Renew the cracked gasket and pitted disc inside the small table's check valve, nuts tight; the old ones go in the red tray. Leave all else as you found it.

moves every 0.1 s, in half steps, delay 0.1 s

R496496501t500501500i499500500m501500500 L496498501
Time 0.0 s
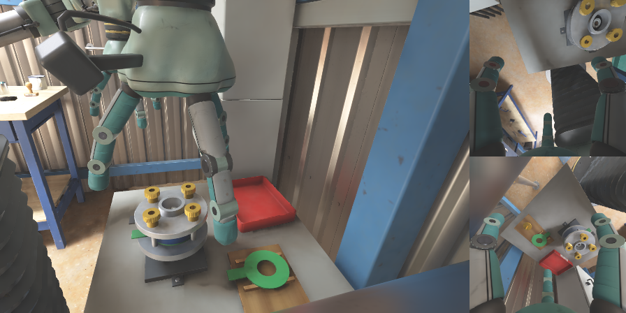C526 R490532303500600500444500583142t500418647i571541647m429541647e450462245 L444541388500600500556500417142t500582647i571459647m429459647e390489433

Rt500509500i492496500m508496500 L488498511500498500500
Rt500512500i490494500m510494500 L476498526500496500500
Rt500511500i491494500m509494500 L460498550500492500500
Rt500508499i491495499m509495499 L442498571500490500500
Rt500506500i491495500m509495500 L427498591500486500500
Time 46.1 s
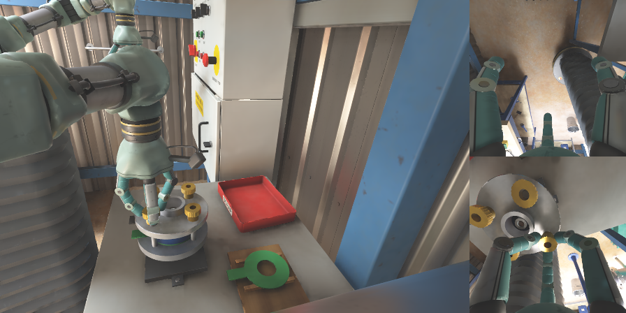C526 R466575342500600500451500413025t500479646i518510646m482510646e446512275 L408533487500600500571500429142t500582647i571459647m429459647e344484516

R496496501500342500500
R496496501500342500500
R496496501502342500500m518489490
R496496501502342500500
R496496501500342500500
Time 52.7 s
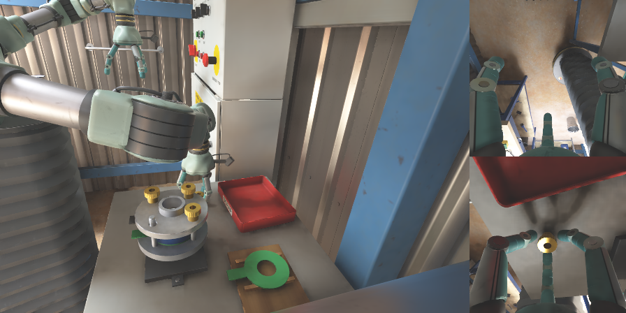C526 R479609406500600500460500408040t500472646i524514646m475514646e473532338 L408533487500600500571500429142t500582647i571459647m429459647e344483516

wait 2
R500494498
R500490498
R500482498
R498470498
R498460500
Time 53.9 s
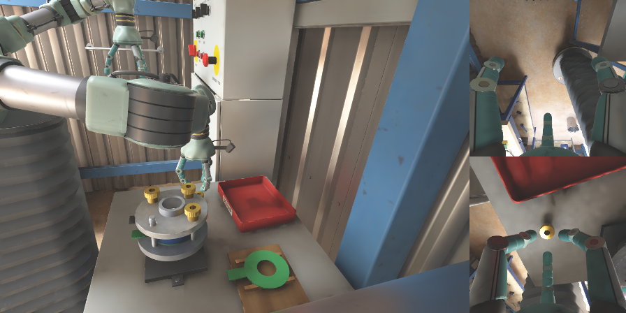C526 R479596406500600500454500411042t500471646i525514646m475514646e474525336 L408533487500600500571500429142t500582647i571459647m429459647e344483516

R497414460500616500500
R498416451498634500500
R499416449498642500500
R498418445498644500500
R499422441500646500500
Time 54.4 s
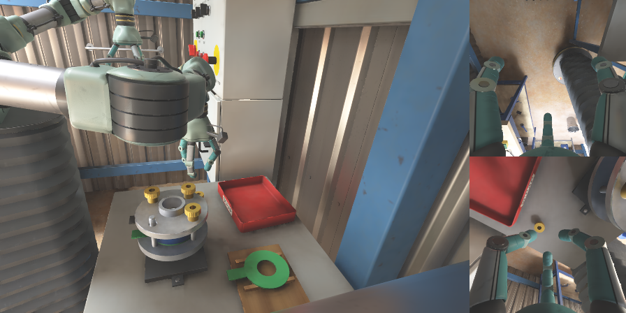C526 R479580397500600500404500474042t500471646i525514646m475514646e474520328 L408533487500600500571500429142t500582647i571459647m429459647e344483516

R498428435500646500500
R497436431500646500500
R498450423500646500500
R496464417500646500500
R497480411500646502500
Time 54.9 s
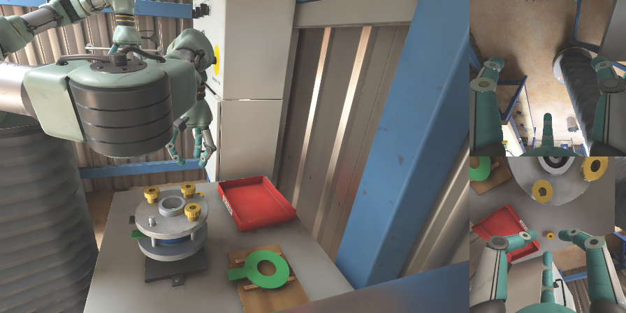C526 R479567384500600500427500568042t500471646i525514646m475514646e471518316 L408533487500600500571500429142t500582647i571459647m429459647e344483516

R499492410500642502500
R499508420498622502500
R499524437498596500500
R498538462498560500500
R496546480
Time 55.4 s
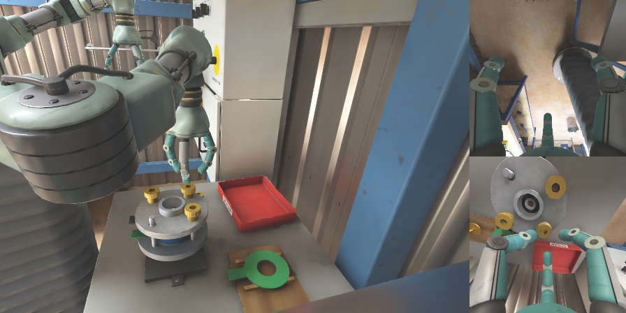C526 R479568368500600500504500600042t500471646i525514646m475514646e465522301 L408533487500600500571500429142t500582647i571459647m429459647e344484516

R497542495
R498534498
R498520500
hold
hold
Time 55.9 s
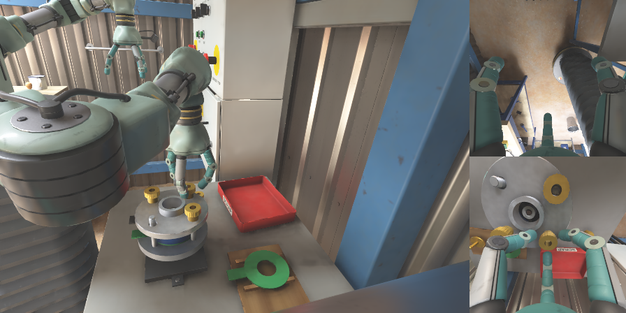C526 R479575366500600500512500599042t500471646i525514646m475514646e464526299 L408533487500600500571500429142t500582647i571459647m429459647e344484516

hold
hold
hold
R496498501t500500501
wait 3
Rt500505500i497498500m503499500
Rt500506500i491495500m509495500
R498500500
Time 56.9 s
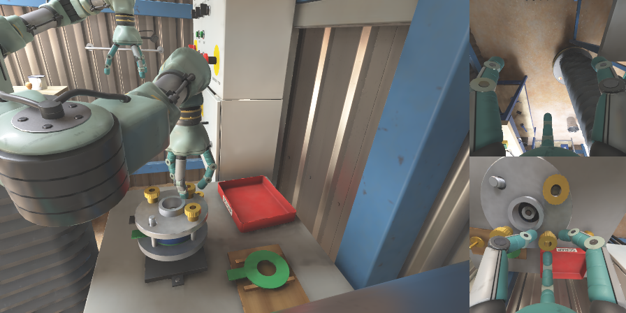C526 R479575367500600500512500599038t500473647i524514646m476514646e464526299 L408533487500600500571500429142t500582647i571459647m429459647e344483516

Rt500506500i496498500m504498500
Rt500502499
Rt500507497i491496496m508496496
Rt500512494i484491491m515491492
Rt500515493i480489489m519489489
R498496500500492500500
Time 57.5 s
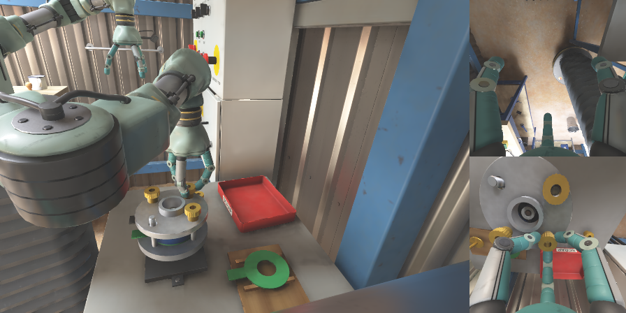C526 R479576367500600500512500599026t500479646i518510646m482511646e464527299 L408533487500600500571500429142t500582647i571459647m429459647e344484516

R498496500500450500500m518490491
R498496500500402500500
R498496500502366500500i482490490
R498496500502348500500
R498496500502342500500
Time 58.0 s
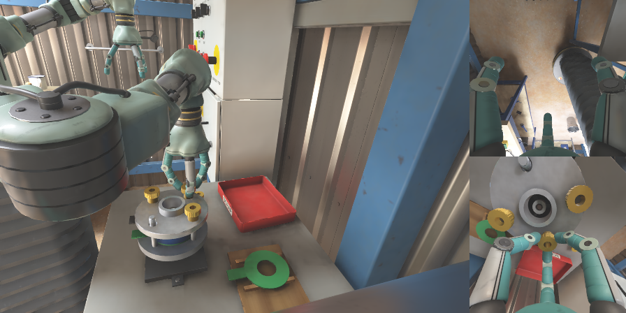C526 R479576367499600500461500592025t500479646i517511646m482510646e464525298 L408533487500600500571500429142t500582647i571459647m429459647e344483516

R498496500500338498500
R498496500500338498500
R498496500500338500500
R498496500500338500500
R498496500500338500500i483489490m519492490
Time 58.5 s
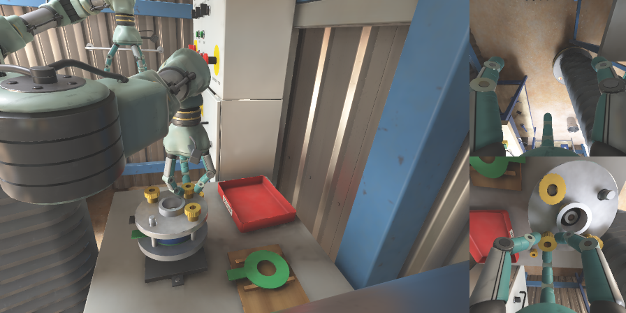C526 R479576367500600500400500506025t500479646i517511646m481510646e464520298 L408533487500600500571500429142t500582647i571459647m429459647e344483516

R498496500500338500500
R498498500500338500500
R496498501500340500500
R496496501500340500500
R496496501500338500500
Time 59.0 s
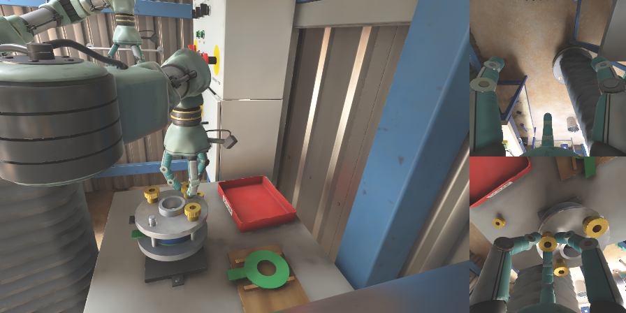C526 R479576367500600500451500413025t500479646i518511646m482510646e464516298 L408533487500600500571500429142t500582647i571459647m429459647e344483516

R496498501500338500500
R498498500500338500500
R498498500500338500500e501474504
R498498500500338500500
R498498500500338500500
